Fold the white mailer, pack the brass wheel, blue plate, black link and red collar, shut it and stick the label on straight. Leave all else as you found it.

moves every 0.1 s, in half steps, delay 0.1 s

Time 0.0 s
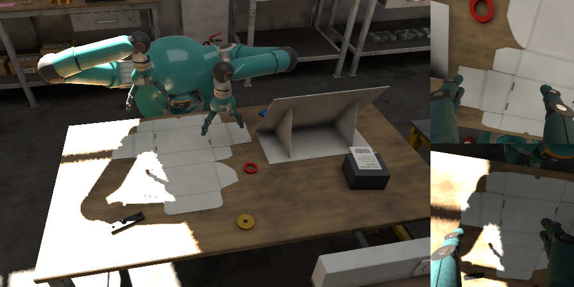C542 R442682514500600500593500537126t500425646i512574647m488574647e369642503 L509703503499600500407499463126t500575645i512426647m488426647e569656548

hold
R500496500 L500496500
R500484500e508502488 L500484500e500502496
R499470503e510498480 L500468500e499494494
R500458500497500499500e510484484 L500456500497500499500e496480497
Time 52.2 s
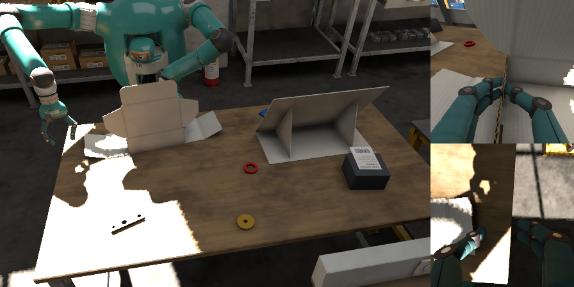C542 R361708493507598480404501471051t500465646i512533647m488533646e314621558 L468715523535545418408502461000t500510645i512496646m488495647e509647567

Re487524501
Re485530500
Re485532500
Re486532502
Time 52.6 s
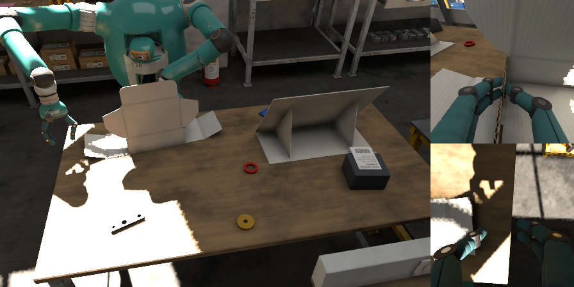C542 R361708493507598480404501471051t500465646i512533647m488533646e312625558 L468715523535545418408502461000t500510645i512496646m488495647e509647567

Re486530504
Re489532501
hold
Re496514500
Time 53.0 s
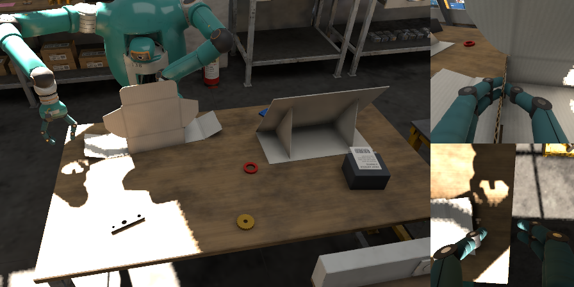C542 R361708493507598480404501471051t500465646i512533647m488533646e309631559 L468715523535544418408502461000t500510645i512496646m488495647e509647567

hold
hold
hold
R507528497
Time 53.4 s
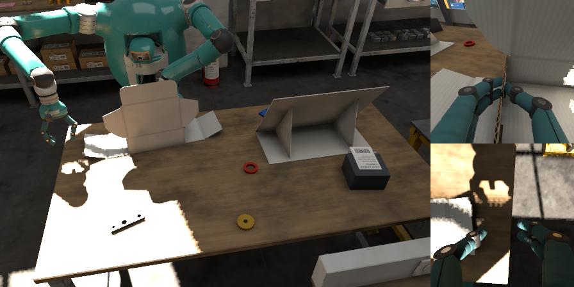C542 R361708493507598480404501471051t500465646i512533647m488533646e308633559 L468715523535545418408502461000t500510645i512496646m488495647e509647567

R514554496
R519568498501500497500
R524560500501498493500
R531536505504498485500
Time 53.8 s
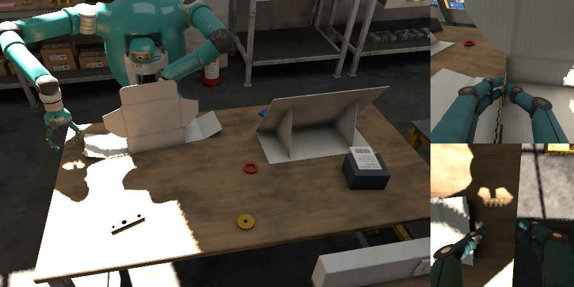C542 R364717493508598481404502471051t500465646i512533647m488533646e310637556 L468715523535545418408502461000t500509645i512496646m488495647e509647567

R537510509507500477500
R538496511509500472500
R541496512512500468500t500494501
R538496511513498465500t500488502
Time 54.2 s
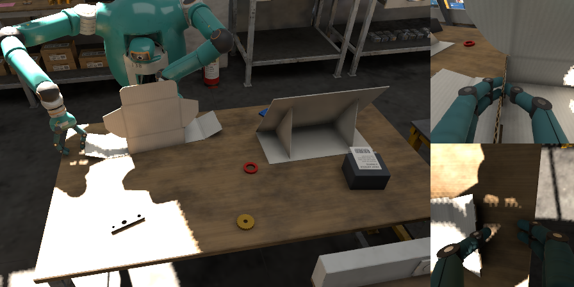C542 R370721495522596484406517471042t500475644i512533647m488533646e310641557 L468715523535545418408502461000t500509645i512496646m488495647e509647567

R534500511513498465500t500483503
R529504511513498465500t500480503
R524504509513500465500t500482502 L501516497
R520504504511500466500t500488501
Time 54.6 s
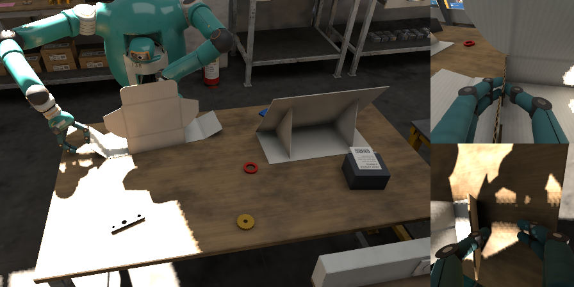C542 R376718496547588493414544473050t500466645i512533647m488533646e307646559 L468715523535545418408502461000t500509645i512495646m488495647e509647567

R513494500510500464500
R512494503512500464500t500498501
R514494502512500464500t500502500
R520494504511500466500t500503500
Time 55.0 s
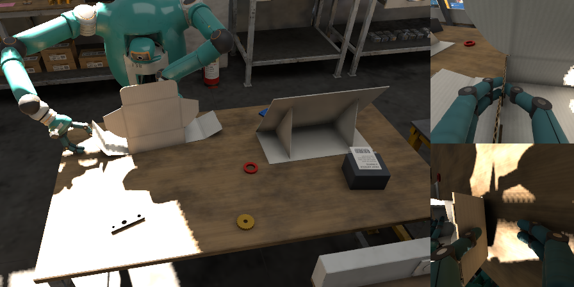C542 R380717498569573500429567478060t500456646i512533647m488533646e305654561 L468715523536544418408502461000t500509645i512496646m488495647e509647567

R526492508510500469500t500504500
R541490512507500481500t500503500
R551486516503500492500t500503500e508496494
R559480519
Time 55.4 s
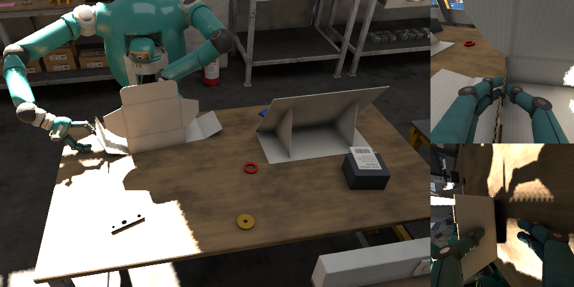C542 R386715499582557504445581483054t500462646i512533647m488533646e305660561 L468715523536544418408502461000t500509645i512495646m488495647e509647567

R559480519t500501500
R559484517t500501500
R558482515
R556480516
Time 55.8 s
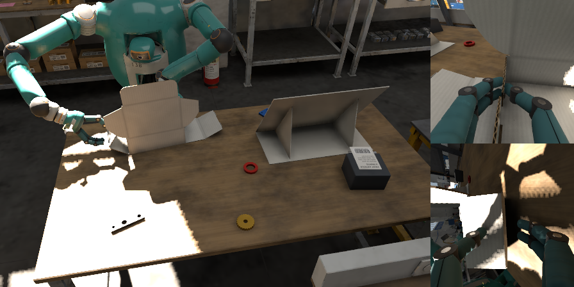C542 R399710503583556504446582483052t500465646i512533647m488533646e307658560 L468715523536544418408502461000t500509645i512495646m488495647e509647567

R554478517
R551470514
R545468512499500503500t500500499
R539480513495502513500
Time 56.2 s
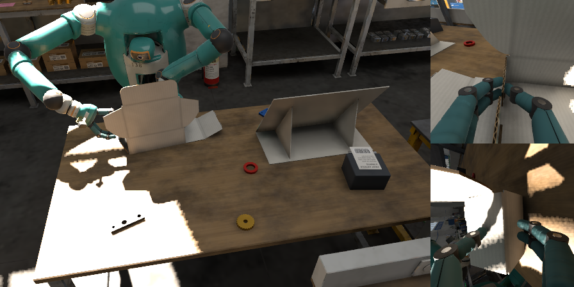C542 R410704507583556504445582483051t500465646i512533647m488533646e310655557 L468715523536545418408502461000t500509645i512495646m488495647e509647567

R530496512489504525500
R523508511486504531500
R518516509485504534500e532436479
R515520508485504534500e542436476
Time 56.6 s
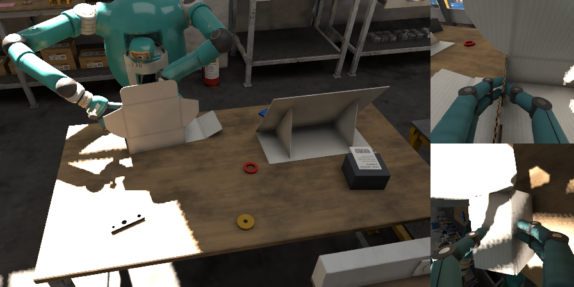C542 R417703510573568498433571479052t500464645i512533647m488534646e314645553 L468715523536544418408502461000t500509645i512495646m488495647e509647567

R514520507485502534500t500501501
R513518505486502535500
R515518504487502535500t500501501
R514518502488502532500
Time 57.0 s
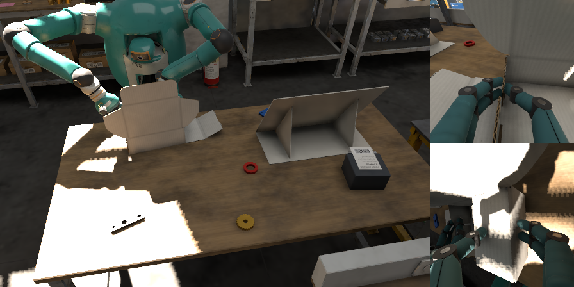C542 R419707511554584488417549473052t500465645i512533647m488535646e324633548 L468715523536544418408502461000t500509645i512495646m488495647e509647567

R512516501490502527500
R507512501494502516500m500497500
hold
Rt500499500m500496500
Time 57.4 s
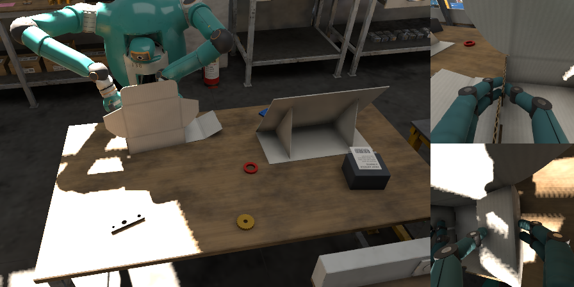C542 R421709512537591481409531472052t500466646i512534647m488536646e333628545 L468715523536544418408502461000t500509645i512495646m488495647e509647567

Rm500495500
R502506499500500500500t500503499i500498499m500497500
R499508498490500507500t500507499i500495499m500496500
R496510497481502516500
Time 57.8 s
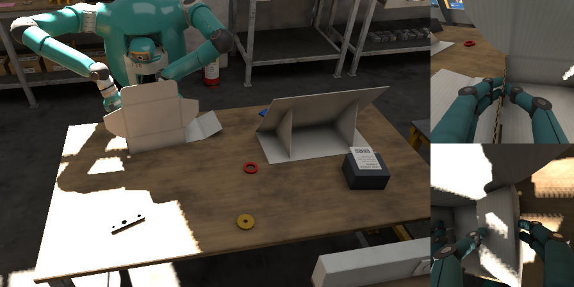C542 R421709512537591480409530472052t500466645i512534647m488536646e333628545 L468715523536545418408502461000t500509645i512495646m488495647e509647567

R497514495477504517500
R498514490474504516500t500506499i500497500m500496499e534490493
R496514486475504512500t500505499i500496500m500496499
R498512486475504507500t500505500
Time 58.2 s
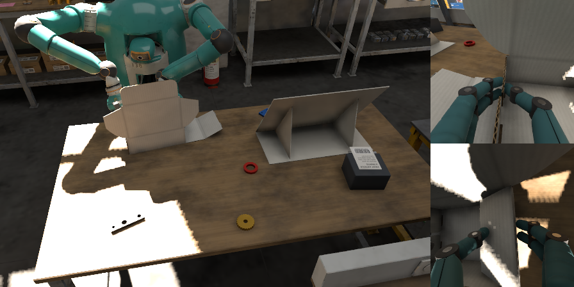C542 R420711511526590465406515469045t500470645i512530646m488532646e339625544 L468715524536545418408502461000t500510645i512495646m488495647e509647567

R497514488476504505500t500505500i500497500m500497500
R498512486475502503500i500497500
R497510488483502501500t500505499m500497500
Rt500505499i500497500m500497500
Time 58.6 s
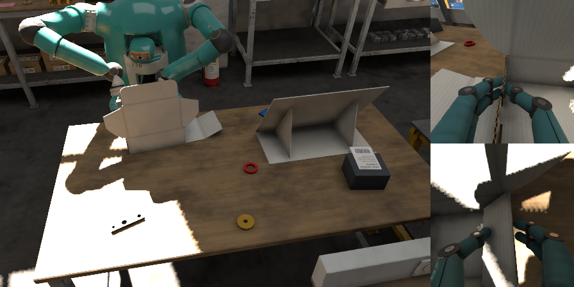C542 R420713508522582448405506469038t500473645i512527646m488529646e342628542 L468715524536545418408502461000t500510645i512495646m488495647e509647567

hold
R499502498i500498500m500498500 L499502498500500500500
Rt500505500i500498500m500498500
Rt500504500i500498500m500498500
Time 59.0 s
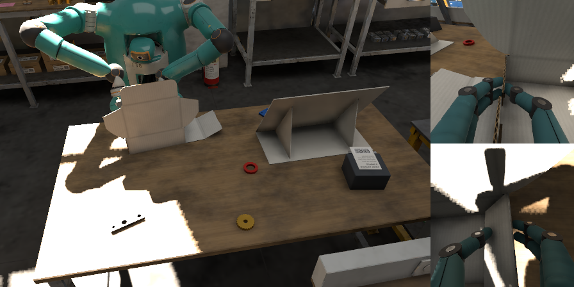C542 R420713507521581445405505470033t500475644i512524646m488526646e342629542 L467715524534547418408500462000t500509645i512496646m488495647e510646567

Rt500504500i500496499m500498500
Rt500505499i500494499m500496500
Rt500507498m500495499
R500506496494500501500t500507498i500493498m500494499
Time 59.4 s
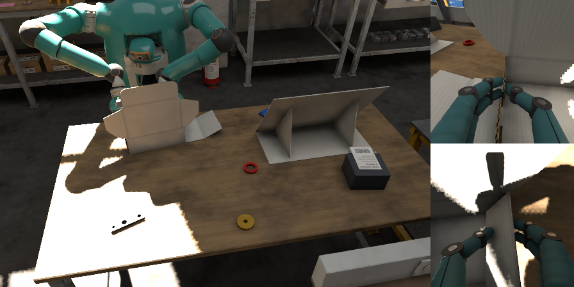C542 R419713507521581445405505470030t500477645i512524646m488525646e342629542 L467715523535546418408501462000t500509645i512496646m488495647e510646567

R498512492483500501500t500508498i500492498m500494499
R498514490478500501500t500508498i500492498m500494499
R498512490479500499500t500508498i500493499m500494499
R497512488483500497500t500508498i500493499m500494499
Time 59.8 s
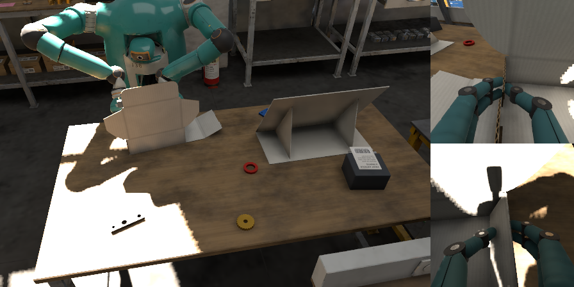C542 R419714506521575437405501470021t500482644i512519645m488520645e343632542 L467715523535545418408501461000t500509645i512495646m488495647e509646567

R494514487483500497500t500509497i500492498m500493498
R492514488488500497500t500510497i500492498m500493498
R491514491493502499500t500512496i500492497m500493498
R490514493497502499500i500492498
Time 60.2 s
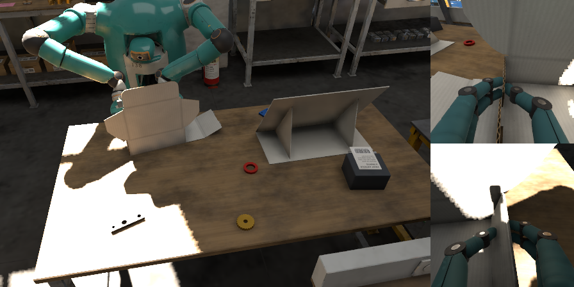C542 R419715504523567429405500469017t500483644i512516645m488517645e342637541 L467715523535545418408501461000t500509645i512495646m488495646e509647567

R491516495i500493498m500495499
R492514497
hold
hold
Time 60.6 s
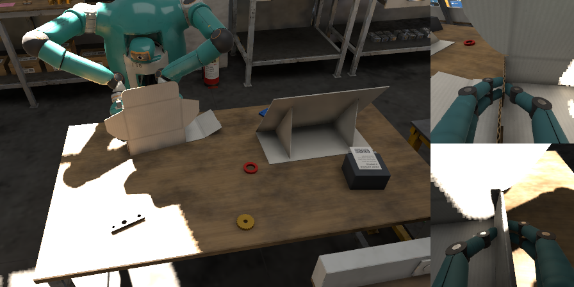C542 R419716504524565428405501469013t500485643i512514645m488516644e341638541 L467715523536545418408501461000t500509645i512495646m488495646e509647567

R495512498
R493518499
R493522499
R493526499m500496499
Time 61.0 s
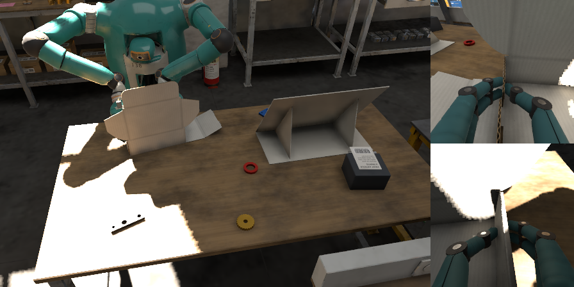C542 R419716504524565428405501469012t500486643i512514645m488516645e341639541 L467715523535545418408501461000t500509645i512495646m488495646e509647567

R494526501
R494524501
R494524501t500509497i500493498m500494498
R494528501i500492498m500493498
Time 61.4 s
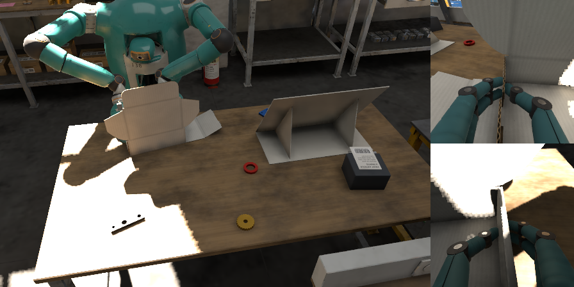C542 R419719504523565428405500470010t500488643i512514645m488515645e342640541 L467715523535545418408501461000t500509645i512495646m488495646e509647567

R492528502t500509497
R492528502
R492528502i500492497m500493498
R492528502t500506498i500491497m500492498
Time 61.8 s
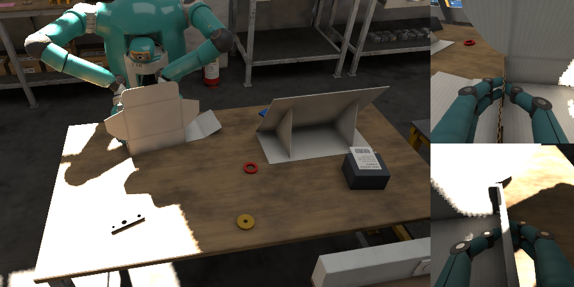C542 R418720504521567429404499471005t500492642i512513645m488515645e343641541 L467715524535546418408501461000t500509645i512495646m488495646e509647567

R492528502
hold
hold
Rt500506497
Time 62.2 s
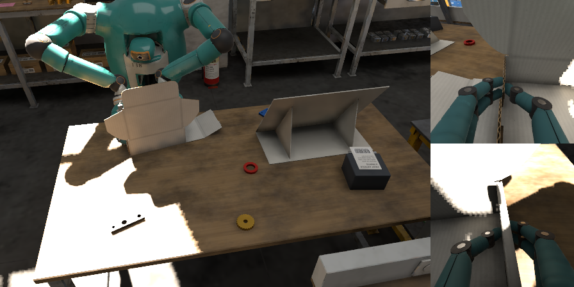C542 R418720505520567429404499471005t500492642i512513645m488515645e343641540 L467715524535546418408501461000t500509645i512495646m488495646e509647567

R492530502
R492532502493496494500
R493534503
R491536504491496495500
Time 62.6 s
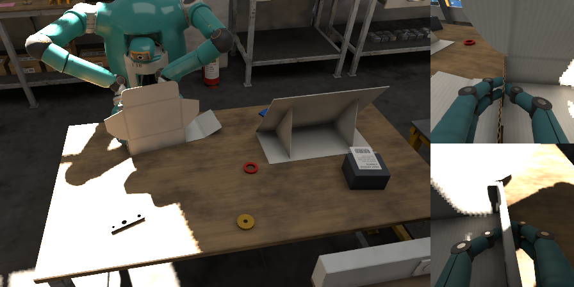C542 R418720505520567429404499471004t500492642i512514645m488515645e343641540 L467715524535546418408501461000t500509645i512495646m488495646e509647567

R491536504490496493500
R491536504490496493500
R491536504489496494500
L503504496
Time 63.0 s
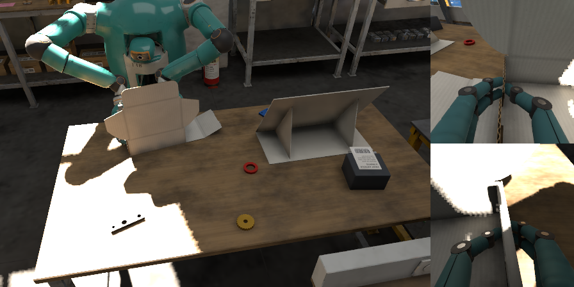C542 R418720505521567429404499471005t500493642i512514645m488515645e343641540 L467715524535546418408501461000t500509645i512495646m488495646e509647567

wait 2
Rt500510495i500487495m500489496
R490538507488498492500t500513493i500485494m500486494
R493540508t500513493i500484494
R493542510488496492500t500513493m500485494
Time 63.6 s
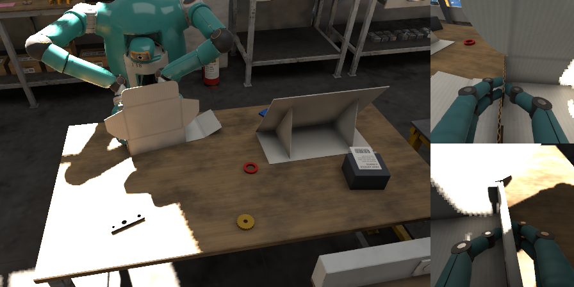C542 R419720505521566428404499471004t500493642i512514645m488515645e343642540 L467715524535546418408501461000t500509645i512495646m488495646e509647567

R490540507
R489538505489498494500
hold
hold
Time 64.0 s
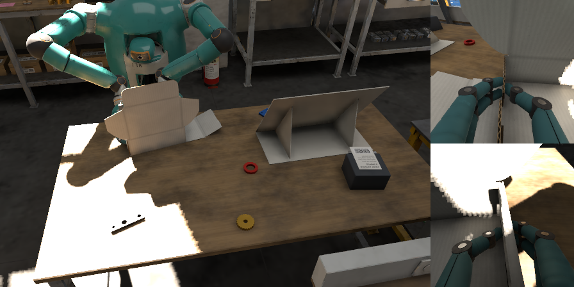C542 R419720505521565427404498471004t500494641i512514646m488515645e345640540 L467715524535546418408501461000t500509645i512495646m488495646e509647567

hold
R489534505
hold
hold
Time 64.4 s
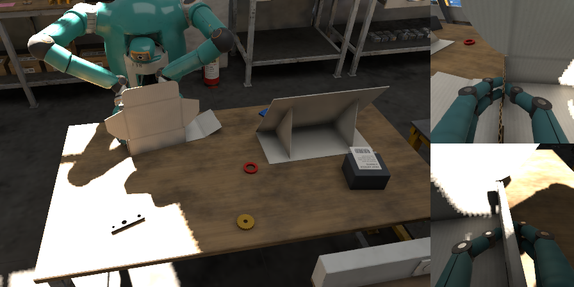C542 R419721505520564426404498472003t500494641i512514645m488515645e346641540 L468715524535546419408501461000t500509645i512495646m488495646e509646567

R495522503496496495500t500508496i500489496m500490497e572436498 L502508495
R498512501496498497500t500502499i500497499m500497499e589412501 L502510495e486498493
R500502500497498499500t500499500i500501500m500501500 L502510495
R500496500t500498500i500502500m500502500
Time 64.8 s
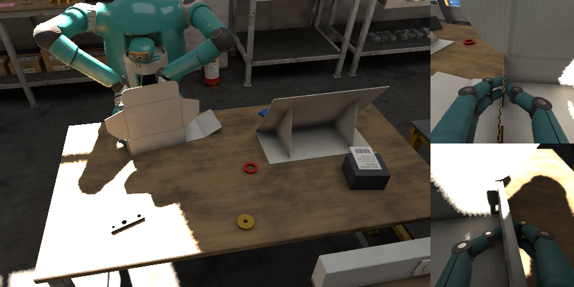C542 R419721505519564426404497473004t500493642i512514646m488515645e357629540 L467715524535546418408501461000t500509645i512495646m488495646e509646567

R497492499498500496500t500497500i500502500m500502500
R496490495499500498500
R499490487500496500500
R501494479502492499500m500499500
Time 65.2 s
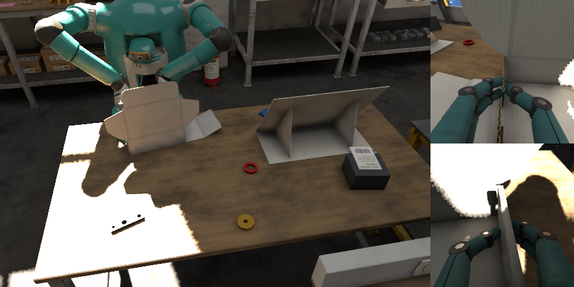C542 R418719505520564426404498473011t500489642i512517646m488518645e357626540 L467715524535546418408501461000t500509645i512495646m488495646e508645566

R503498474504492498500m500497500
R505502473504492498500t500502499e480502500
R507504472504492500500e482510500
R508506474504492500500e484512499
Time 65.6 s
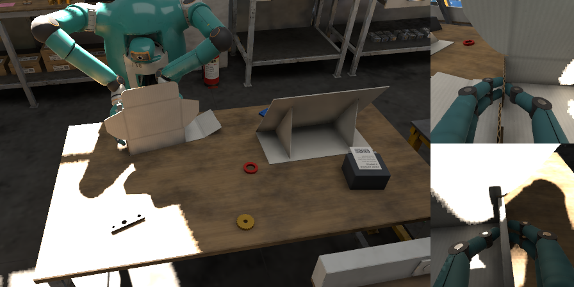C542 R419717500524565428406499467011t500489642i512517646m488516645e354625541 L467715524535546418408501461000t500509645i512495646m488495646e508645566

R505504482t500502499
Rt500503499
L504512498i500518491m500516492
hold
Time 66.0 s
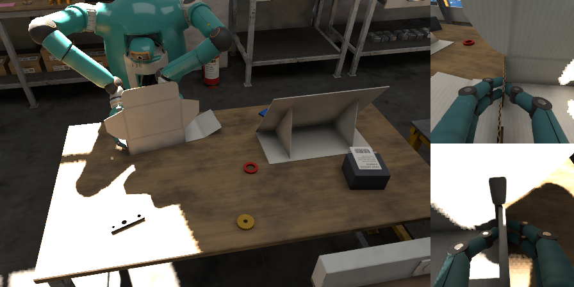C542 R421717497527566430407500464010t500490642i512517646m488515645e352626541 L467715524535546418408501461000t500509645i512495646m488495646e508645566

Rt500493503i500497500m500499501
R498506501m500498501
R499508503t500493503i500497501m500497501
R500508504i500497501m500496501
R501508506502502499500i500496500m500496500
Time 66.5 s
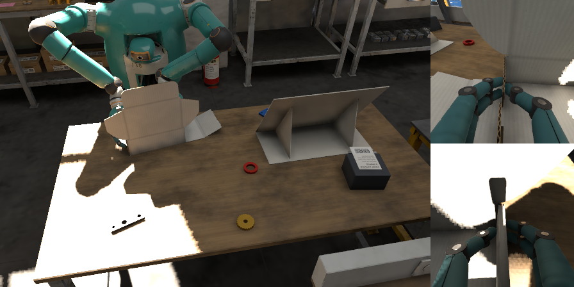C542 R420718497527566430407500464015t500482645i512515646m488514647e351626541 L467715524535546418408501461000t500509645i512495646m488495646e508645566

Ri500495500m500498500
R502506504i500494500m500500499
R502506504t500505498i500497498m500495498
Rt500510497i500494497m500491497
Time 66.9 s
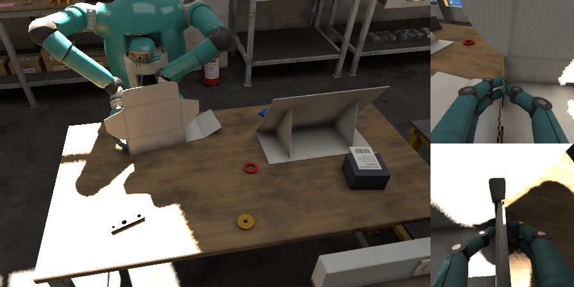C542 R420718498526566430406500465014t500481646i512512648m488513647e351627541 L467715524535546418408501461000t500509645i512495646m488495646e508645566

Rt500514495i500491495m500488496
Rt500511496i500490496
Ri500489496m500488495
Rt500506498m500488495
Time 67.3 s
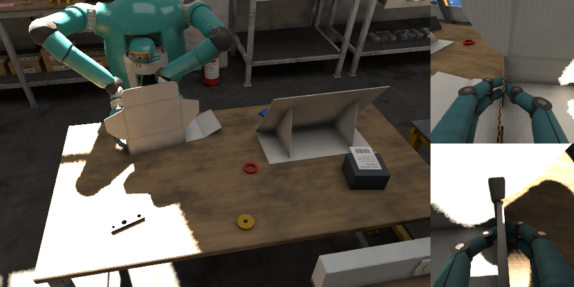C542 R420718498525567430406500466005t500488644i512510646m488510646e352627541 L467715524535546418408501461000t500509645i512495646m488495646e508645566

R504508503
R504514503
R504518505
R504524505
R504530503t500508496i500491496m500490496
R504532503
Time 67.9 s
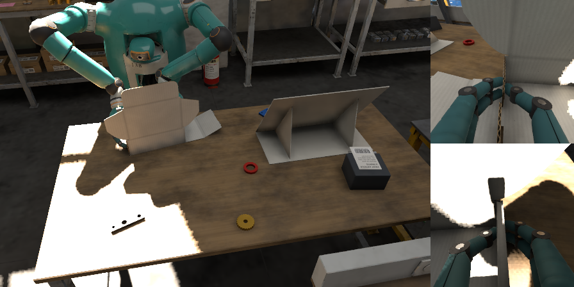C542 R420719498525567430406500466004t500488644i512510646m488510646e352627541 L467715524535546418408501461000t500509645i512495646m488495646e508645566

R504534503
R504534503497498499500
hold
hold
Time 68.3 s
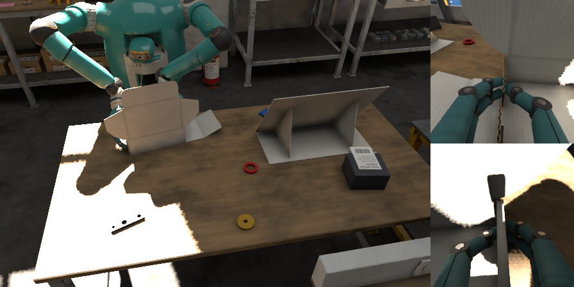C542 R420719498525568431406500466004t500489643i512510646m488511646e352627541 L467715524535546418408501461000t500509645i512495646m488495646e508645567

hold
R504530500
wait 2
Rt500508497i500489496m500487495
R504532500492498497500t500510495i500488495m500486494
Ri500487495
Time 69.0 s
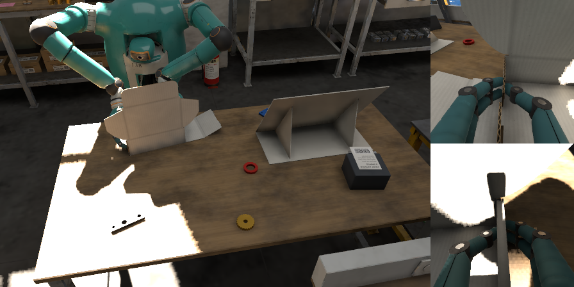C542 R420719498525568431406500465004t500489643i512511646m488511646e352627541 L467715524535547419408501461000t500509645i512495646m488495646e509645566

R504532500491498495500
R504534500
R504534498489498496500
hold
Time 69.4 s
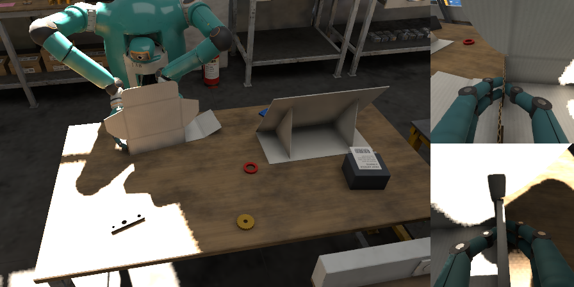C542 R420719498525568431406500465004t500490643i512511646m488511646e352628541 L467715524535546419408501461000t500509645i512495646m488495646e508645566

R504534498487498495500
hold
R504534498487498495500
R505534497484498494500
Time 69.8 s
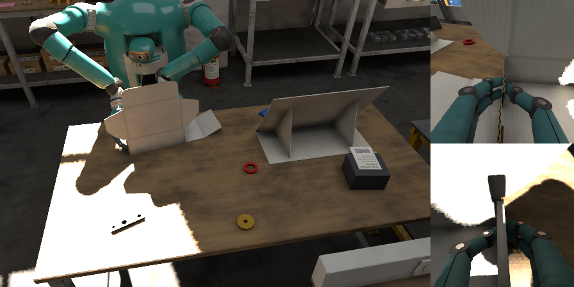C542 R420719498526568431406500465004t500490643i512511646m488511646e352628541 L467715524535546419408501461000t500509645i512495646m488495646e508645566

hold
R505534497484498494500
hold
hold
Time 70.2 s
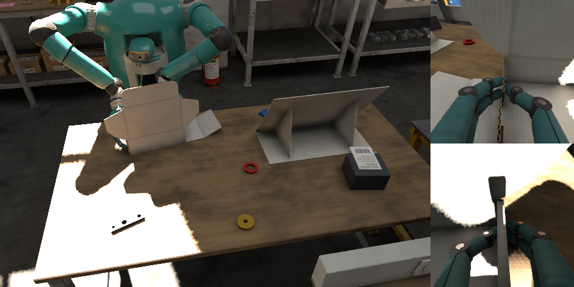C542 R420719498526567430406500465004t500490643i512511646m488511646e352628541 L467715524535546418408501461000t500509645i512495646m488495646e508645566

R503534496m500485494 Lm500515493
hold
R503532496t500513494i500484493m500482493
R501524497488500497500t500517491i500481491m500480491
R500516500492500497500m500479491
R500508500492498497500
